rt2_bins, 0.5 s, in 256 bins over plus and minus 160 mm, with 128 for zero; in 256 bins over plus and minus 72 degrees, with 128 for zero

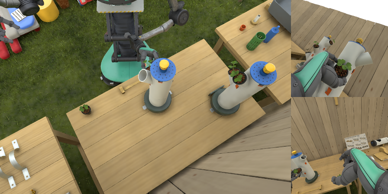R 447 -380 518, 12 78 -62, 98 0 19, 42, tips 15 8 125, 15 85 125, 6 44 74, -10 40 66, -22 39 60. L 486 166 281, 100 -1 -1, -1 -89 -46, 33, tips 15 -14 124, 15 -79 125, 6 -46 63, -10 -43 56, -22 -42 51. Base. Camera 938 129 1138, -32 1 -95, 3 100 0

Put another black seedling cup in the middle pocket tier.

0 128 128 128 128 128 128 145 128 128 128 128 128 128 128 128 128 128 128 128 128 128 128 127 129 128 129 127 129 207 128 128 128 128 128 128 128 128 128 128 128 128 128 128 128 128 128 128
